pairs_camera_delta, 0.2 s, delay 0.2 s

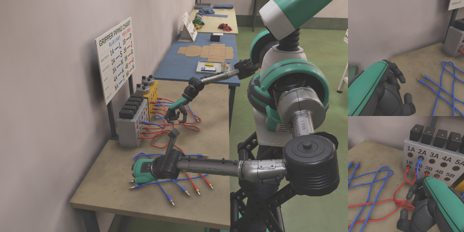R 12 43 1276, 4 100 3, -99 4 15, 13, tips 17 28 107, 18 67 108, 6 44 74, -10 40 66, -21 39 59. L -82 198 893, 10 48 87, 98 11 -18, 13, tips 18 -27 106, 17 -67 108, 6 -43 74, -10 -40 66, -22 -39 59. Base. Camera 818, 0 -85 -53

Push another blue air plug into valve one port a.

R: position x=+30 y=+19 z=-22 rotation rx=+2.0 ry=-24.4 rz=-13.0 grip=-1 thumb thumb_x=+0 thumb_y=+0 thumb_z=+0 index index_x=+0 index_y=+0 index_z=+0 middle middle_x=+0 middle_y=+0 middle_z=+0 ring ring_x=+0 ring_y=+0 ring_z=+0 little little_x=+0 little_y=+0 little_z=+0 | L: position x=+0 y=+0 z=+0 grip=+1 thumb thumb_x=+0 thumb_y=+0 thumb_z=+0 index index_x=+0 index_y=+0 index_z=+0 middle middle_x=+0 middle_y=+0 middle_z=+0 ring ring_x=+0 ring_y=+0 ring_z=+0 little little_x=+0 little_y=+0 little_z=+0 | base forward=+0 left=+0 turn_left=+0.0
